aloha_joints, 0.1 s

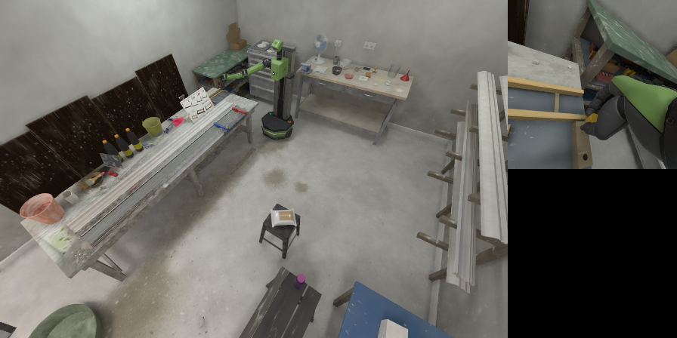R joints 39 50 39 -84 80, 415 -717 780, 0 0 -100, -43 -90 1, 13, tips 15 33 124, 21 59 125, 4 62 126, -13 57 121. Torso joints 600. Base. Camera 2419 1502 2388, -49 -42 -76, -62 79 -4
[0.683, 0.880, 0.685, -1.465, 1.400, 0.14, 0.015, 0.033, 0.124, 0.021, 0.059, 0.125, 0.004, 0.062, 0.126, -0.013, 0.057, 0.121, 0.600, 0.000, 0.000, 0.000]

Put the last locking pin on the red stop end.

[0.701, 0.897, 0.733, -1.545, 1.406, 0.00, 0.014, 0.037, 0.123, 0.021, 0.057, 0.125, 0.004, 0.058, 0.124, -0.013, 0.057, 0.121, 0.600, 0.000, 0.000, -0.001]
